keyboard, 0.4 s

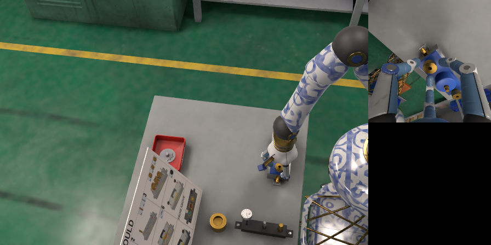R 185 1483 725, 1 100 1, -18 0 98, 43, tips 0 -30 147, 26 15 146, -25 15 146. Base. Camera 1558, -7 85 52, 100 9 0

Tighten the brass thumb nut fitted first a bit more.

> f4 x1
